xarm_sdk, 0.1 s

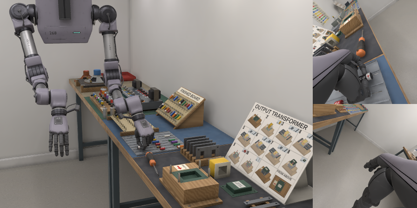R 621 -38 901, 0 -1 -100, 100 0 0, 96, tips 15 -12 123, 26 105 124, 5 106 125, -16 106 122, -40 102 103. L 498 324 818, -7 -1 -100, -94 -34 7, 2, tips 15 -34 108, 22 -59 110, 5 -44 68, -11 -40 61, -27 -38 55. Base. Camera 2176 -24 1516, -94 23 -27, 24 97 1
right.set_servo_cartesian([620.7, -38.2, 900.9, 179.9, 0.6, 90.0])
right.set_gripper_position(850)
right.move_thumb(15.0, -12.1, 123.1)
right.move_index(25.9, 105.4, 124.4)
right.move_middle(5.0, 106.3, 125.3)
right.move_ring(-16.1, 106.2, 121.7)
right.move_little(-39.7, 102.0, 103.2)
left.set_servo_cartesian([498.2, 323.6, 817.7, 176.0, 0.8, -69.9])
left.set_gripper_position(17)
left.move_thumb(15.2, -34.3, 107.8)
left.move_index(21.9, -58.8, 109.6)
left.move_middle(5.0, -43.8, 68.3)
left.move_ring(-11.4, -40.0, 60.5)
left.move_little(-27.2, -37.9, 54.7)
base.move(0.0, 0.0, 0.0)

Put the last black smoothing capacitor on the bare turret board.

left.set_servo_cartesian([496.0, 324.2, 836.9, 176.0, 0.8, -69.9])
left.set_gripper_position(0)
left.move_thumb(16.5, -40.3, 105.5)
left.move_index(22.0, -52.8, 106.8)
left.move_middle(5.0, -43.8, 65.3)
left.move_ring(-11.4, -40.6, 57.9)
left.move_little(-27.2, -38.4, 53.5)
base.move(-0.2, 0.0, 0.0)
